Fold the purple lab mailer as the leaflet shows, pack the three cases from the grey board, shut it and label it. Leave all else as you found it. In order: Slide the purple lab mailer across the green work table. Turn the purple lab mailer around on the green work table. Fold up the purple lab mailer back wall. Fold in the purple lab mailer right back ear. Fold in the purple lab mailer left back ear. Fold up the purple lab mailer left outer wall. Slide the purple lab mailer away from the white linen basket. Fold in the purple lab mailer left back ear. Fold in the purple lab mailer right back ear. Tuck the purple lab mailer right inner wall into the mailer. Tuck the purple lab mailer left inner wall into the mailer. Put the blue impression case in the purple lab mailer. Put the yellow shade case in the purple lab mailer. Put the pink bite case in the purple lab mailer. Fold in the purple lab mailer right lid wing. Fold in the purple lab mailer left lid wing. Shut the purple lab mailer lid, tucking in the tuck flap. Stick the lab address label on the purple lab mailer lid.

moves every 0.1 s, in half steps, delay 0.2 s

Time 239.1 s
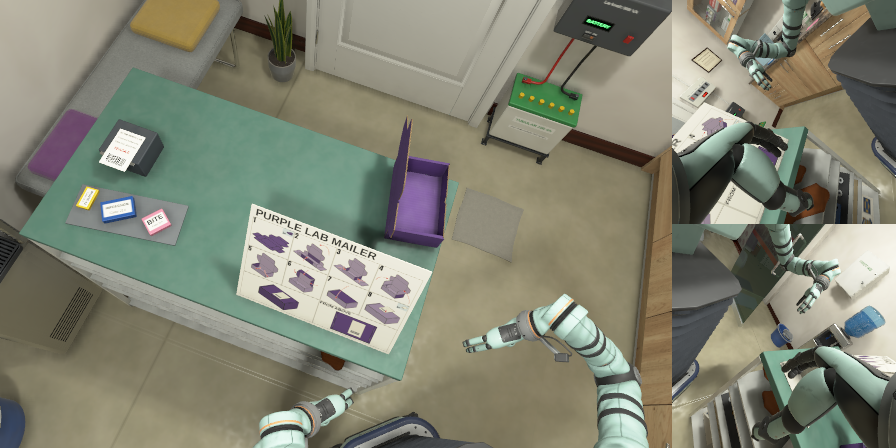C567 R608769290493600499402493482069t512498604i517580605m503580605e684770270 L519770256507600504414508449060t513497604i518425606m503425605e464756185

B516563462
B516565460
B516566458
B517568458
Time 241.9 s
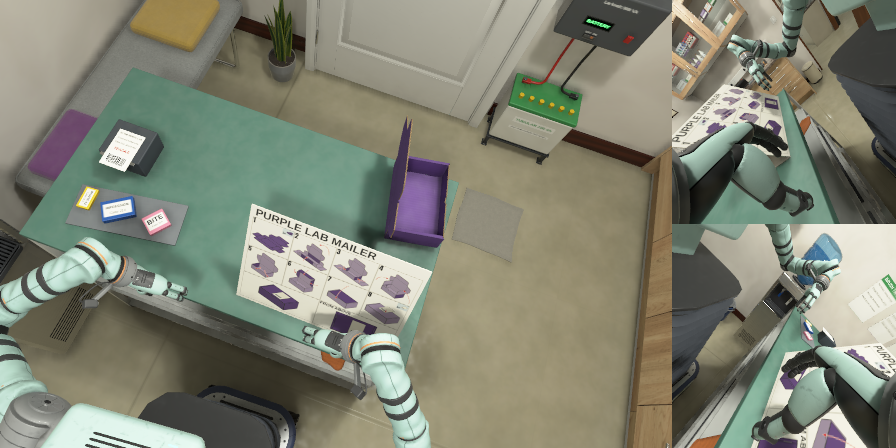C567 R518769287494600503411494544069t512498604i517580605m503580605e568770226 L427770314508600499401508511060t513497604i518425606m503425605e341756290

hold
hold
hold
hold
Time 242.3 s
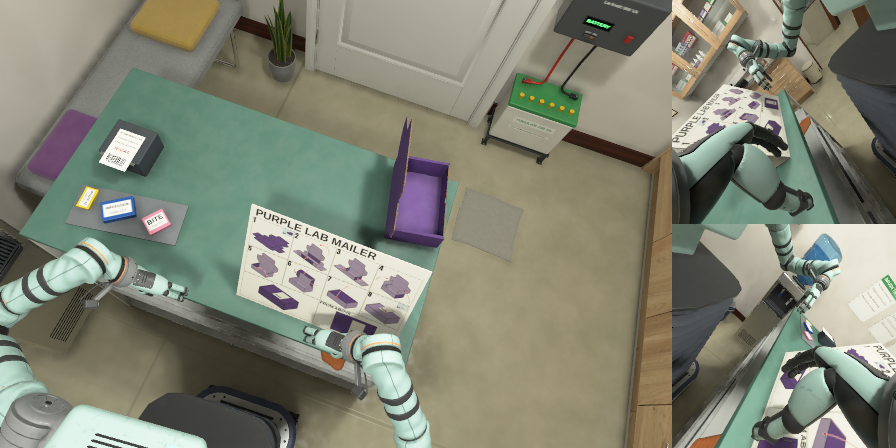C567 R518769288494600503411494544069t512498604i517580605m503580605e568770226 L427770315508600499401508511060t513497604i518425606m503425605e341756290

hold
hold
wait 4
R499486497e526454486 L499486497e489464502
R499470497e549398471 L499470496e478420501
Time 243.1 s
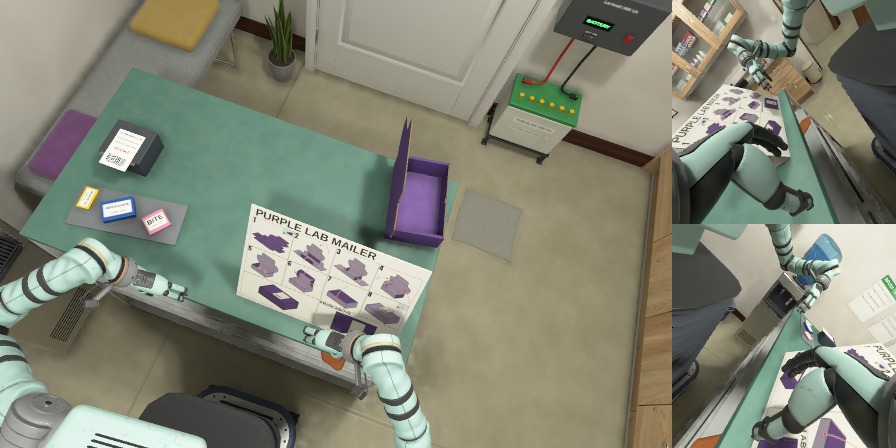C567 R518769288494600503411494544069t512498604i517580605m503580605e568770226 L427770314508600499401508511060t513497604i518425606m503425605e341756290

R499456496e546372468 L499454496e479400499
R500448494502500501500e533374474 L499448496e486404497
R501446496e523384483 L499446497e492414497
R502454501e513404488 L498454499e495428496
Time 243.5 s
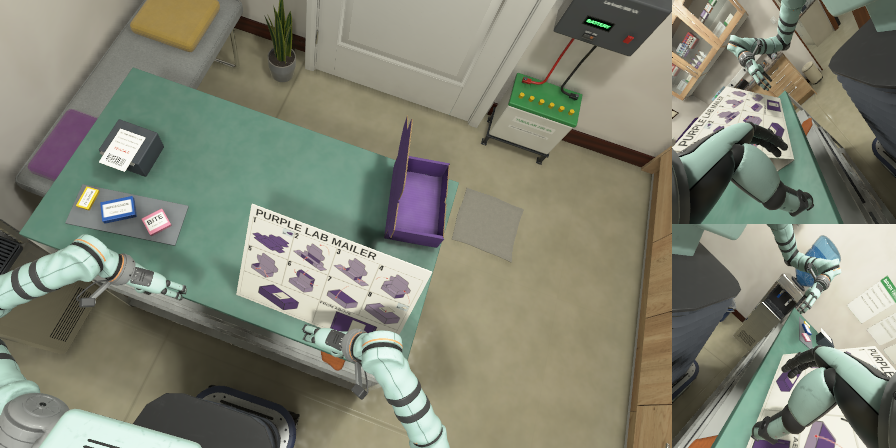C567 R518762287495600503410494544069t512498604i517580605m503581605e577744220 L427762314508600499401508511060t513497604i518425606m503425605e337736290

R501464503e506420489 L499464502e498440495
R500472500e503432491 L499474502e499450496
R501488498e504456495 L500488500e499470497
Re503482499 Le499490502
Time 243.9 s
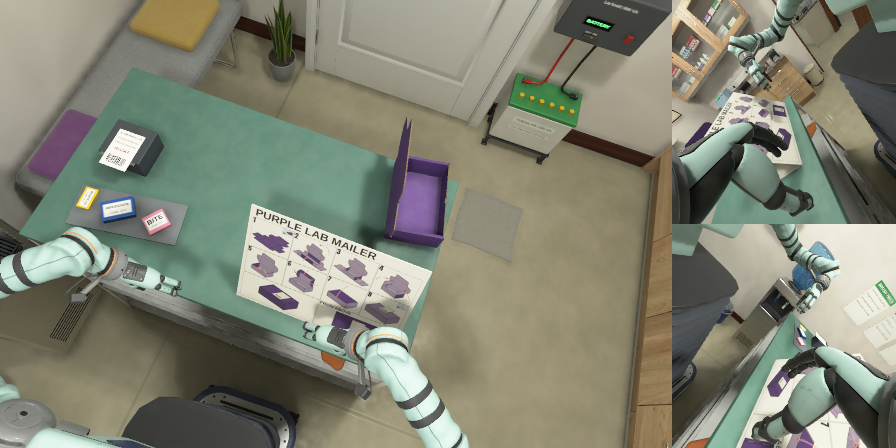C567 R518753288494600503411494544069t512498604i517580605m503581605e580725218 L427753314508600499401508511060t513497604i518425606m503425605e336721289

hold
hold
hold
hold
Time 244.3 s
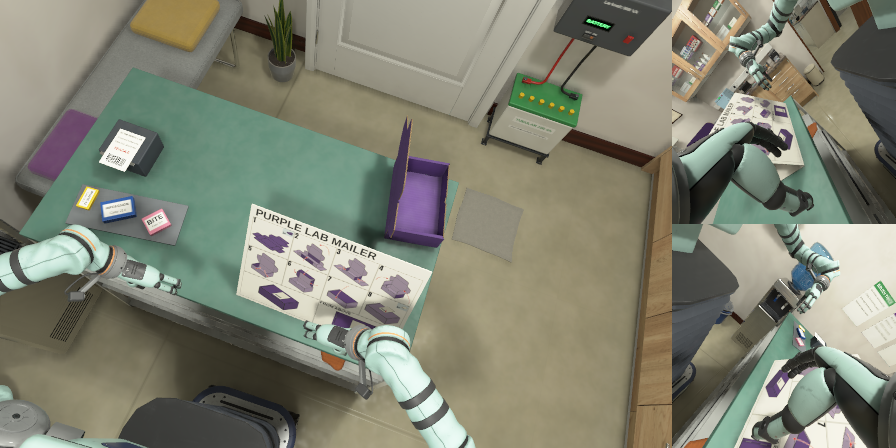C567 R518752288494600503411493544069t512498604i517580605m503581605e580723217 L427753315508600499401508511060t513497604i518425606m503425605e336720289

Le507532498
Le516564497
Le524572498
Le527576495
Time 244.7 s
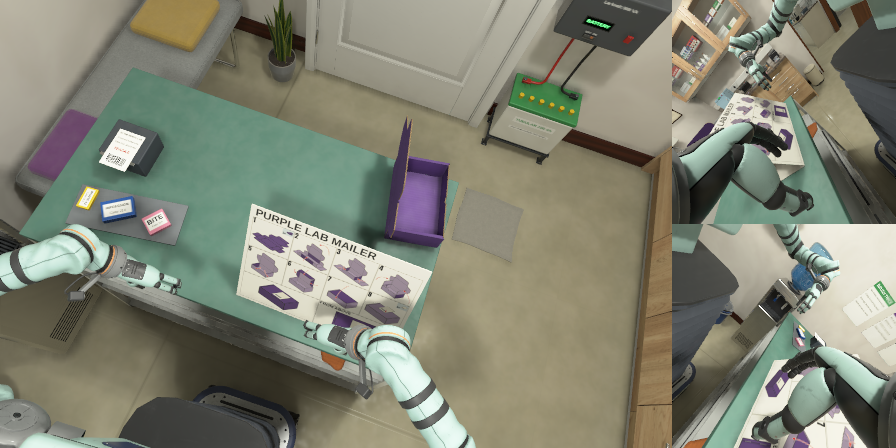C567 R518752288494600503411493544069t512498604i517580605m503581605e580722217 L427753314508600499401509511060t513497604i518425606m503425605e337727289

Le531566496
hold
hold
hold
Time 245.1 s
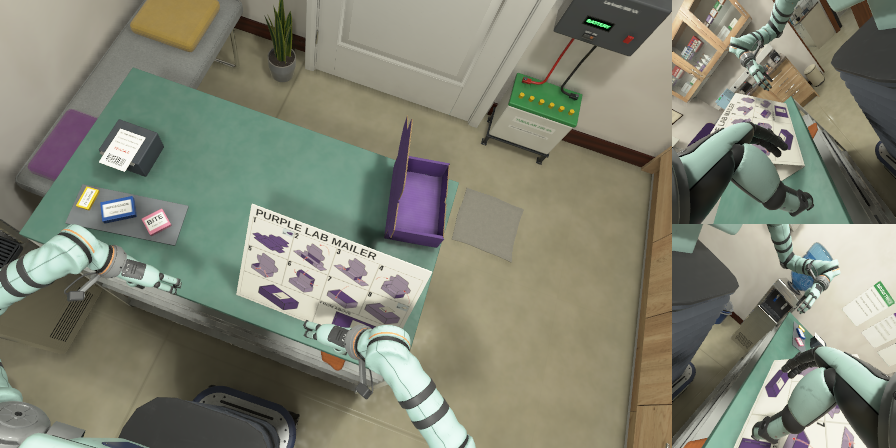C567 R518752288494600503411493544069t512498604i517580605m503581605e580723217 L427753314509600499401509511060t513497604i518425606m503425605e342740288

B501502500
B504510500
B508521500
R490496505498500499500 B512532500
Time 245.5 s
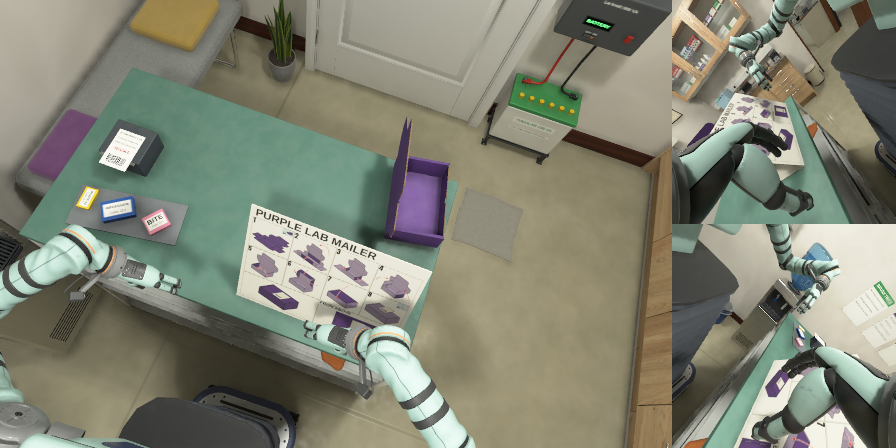C567 R518752288494600503411493544069t512498604i517580605m503581605e578723219 L427752315508600499401508511060t513497604i518425606m503425605e341739289

B516542500
R487496506 B519550501
B521555501
B523557500
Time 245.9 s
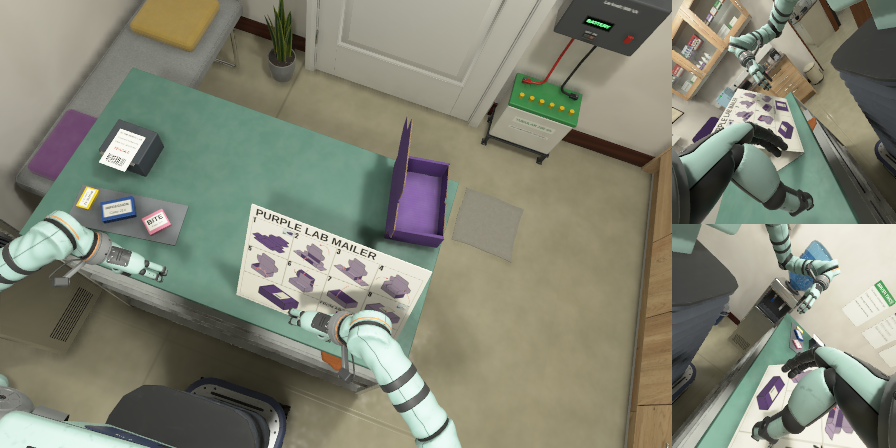C567 R504752298494600503411493544069t512498604i517580605m503581605e563723231 L413753325508600499401508511060t513497604i518425606m503425605e325739300

B523557500
B521555501
B519550501
B517544500
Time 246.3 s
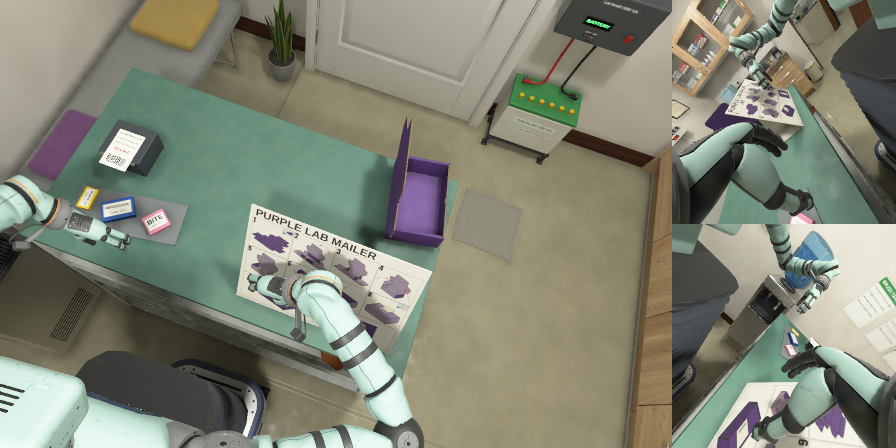C567 R482752316494600502410494544069t512498604i517580605m503581605e542722247 L391753343508600499401508511060t513497604i518425606m503425605e304739317

B514535500
B509523500
B504512500
hold
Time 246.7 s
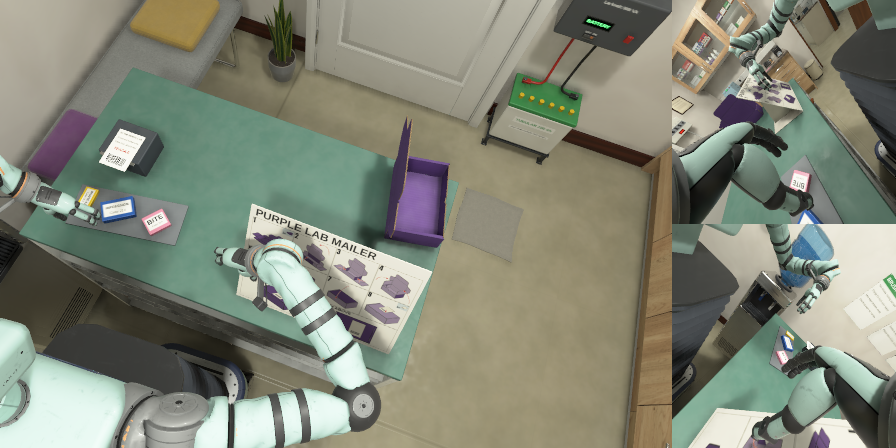C567 R465752329494600502410494544069t512498604i517580605m503581605e529722257 L374753355509600498401509510060t513497604i518425606m503425605e291739328

hold
hold
hold
hold
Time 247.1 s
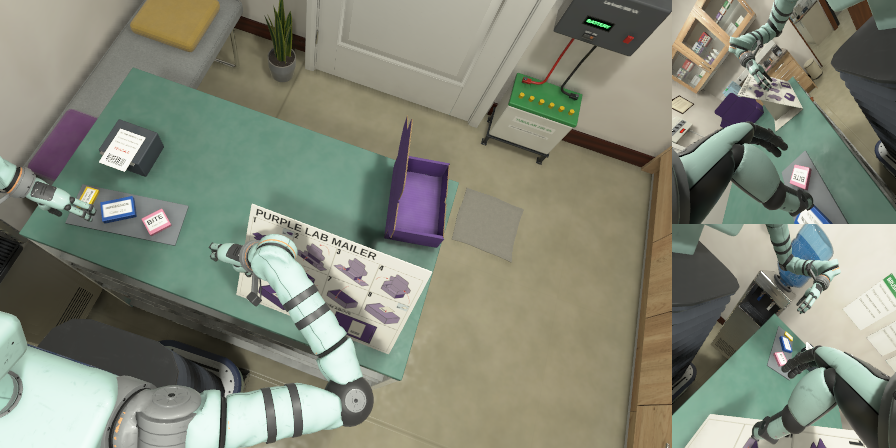C567 R466752328494600503410493544069t512498604i517580605m503581605e528722258 L375752354508600499401508511060t513497604i518425606m503425605e290739328

hold
hold
hold
hold
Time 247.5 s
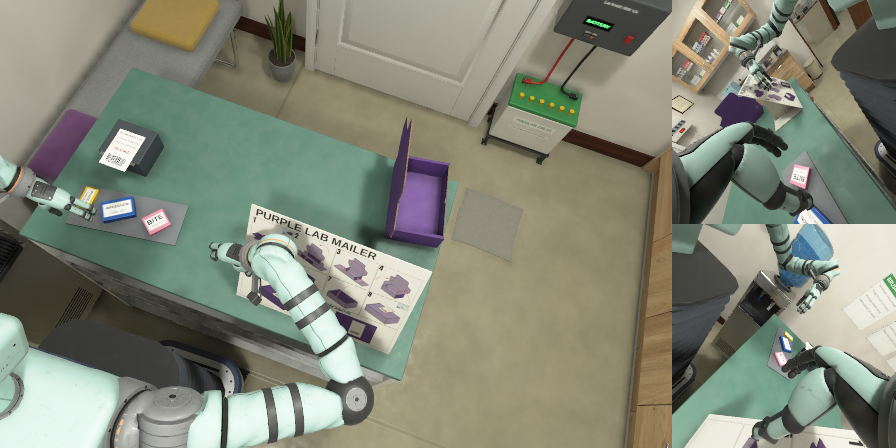C567 R465752329494600502410494544069t512498604i517580605m503581605e528722258 L374753355508600499401509510060t513497604i518425606m503425605e290739328

hold
hold
hold
hold
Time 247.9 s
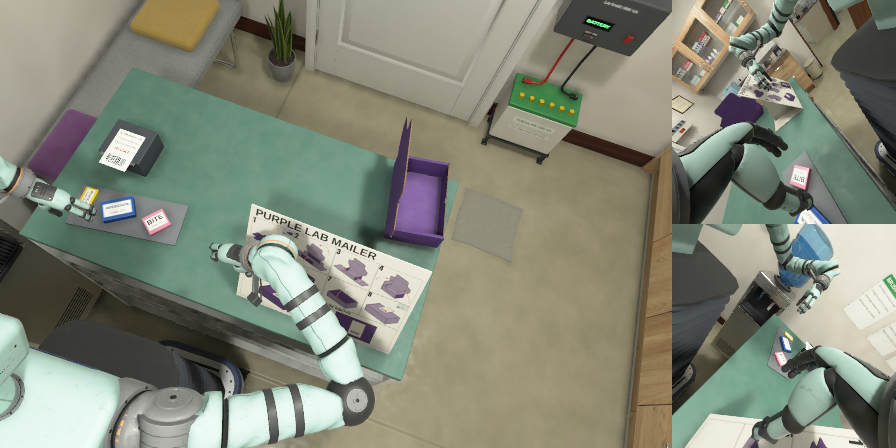C567 R466752328494600503410493544069t512498604i517580605m503581605e528722258 L375753355508600499401508510060t513497604i518425606m503425605e290739328

hold
R461510520501510498500t500499500i500501500m500501500 L475508529504504501500
R423524542501520496500t500498500i500502500m500502500 L450520561509510503500t500501500i500499500m500499500
R409526552501524496500 L441526574509512503500
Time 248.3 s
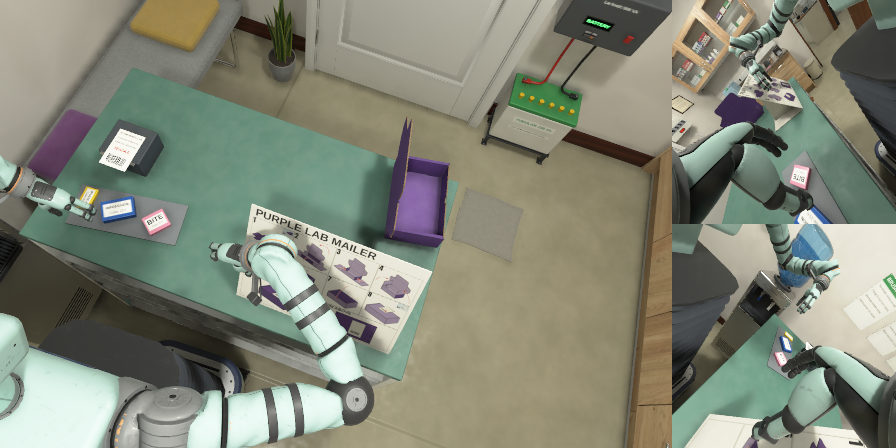C567 R463754330495600503412494547069t512498604i517580605m503581605e527724262 L373754357508600500401508512060t513497604i518425606m503425605e289739327

R408524554501526496500i500502500 L441526576509510503500
R409524552503526497500t500499500m500501500e447540589 L441524574511510504500e509508503
R410526550503524497500t500498500i500502500m500502500e437542586 L443524571513510505500
R410526548503524497500e429536585 L445524569513512505500
